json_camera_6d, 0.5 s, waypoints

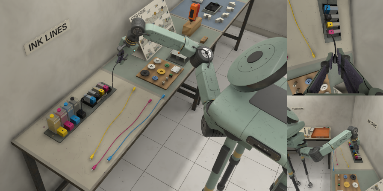R -124 -189 1593, -39 57 72, -69 -70 18, 11. Base. Camera 1192, 6 -71 -70
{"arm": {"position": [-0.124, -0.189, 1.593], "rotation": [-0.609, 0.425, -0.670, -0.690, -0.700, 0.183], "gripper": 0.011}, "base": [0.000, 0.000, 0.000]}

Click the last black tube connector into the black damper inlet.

{"arm": {"position": [-0.155, -0.205, 1.512], "rotation": [-0.697, -0.071, -0.714, -0.186, -0.943, 0.275], "gripper": 0.000}, "base": [0.000, 0.000, 0.000]}
